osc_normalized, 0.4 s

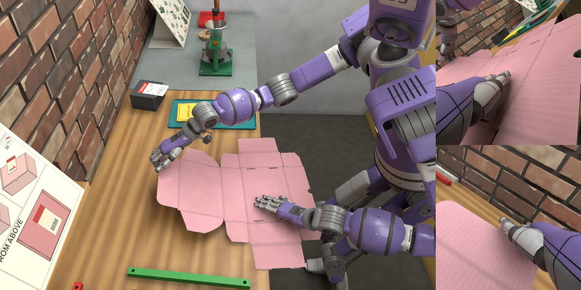R 670 16 853, 7 16 -99, 98 17 10, 0, tips 64 96 80, 23 80 104, 5 84 111, -13 79 106. L 301 144 740, 18 -14 -97, -75 62 -23, 34, tips 55 -104 75, 27 -147 93, 4 -158 96, -18 -148 94. Base. Camera 482 849 1752, 3 -73 -69, -100 -3 -1

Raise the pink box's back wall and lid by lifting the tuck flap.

[0.008, -0.001, 0.000, 0.000, 0.000, 0.000, 1.00, 0.000, 0.000, 0.000, 0.006, -0.001, 0.002, 0.000, 0.000, 0.000, 0.000, 0.000, 0.000, 0.000, 0.000, 0.000, 0.000, 0.000, 0.000, 0.62, 0.000, 0.000, 0.000, -0.001, 0.013, 0.016, 0.000, 0.019, 0.014, 0.000, 0.013, 0.014, 0.000, 0.000, 0.000]
